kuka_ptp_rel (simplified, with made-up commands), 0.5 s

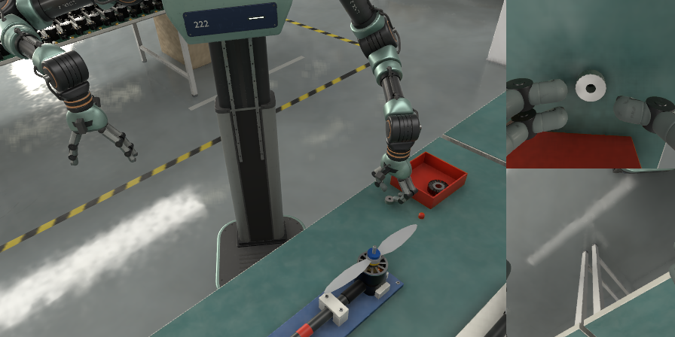R joints -19 80 136 69 -83 -45, 321 -352 294, 0 0 -100, 0 100 0, 126, tips 0 -75 146, 12 74 147, -12 74 147. L joints -24 33 98 32 -73 39, 285 405 28, 0 0 -100, -83 -56 0, 33, tips 0 25 129, 12 -24 131, -12 -24 131. Torso joints 889. Base. Camera 1121 46 868, -77 -3 -64, 4 99 -10

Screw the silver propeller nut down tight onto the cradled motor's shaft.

L: PTP_REL {A1 0.08, A2 -0.16, A3 0.04, A4 -0.15, A5 -0.13, A6 0.00}
L: GRIP(32.4)
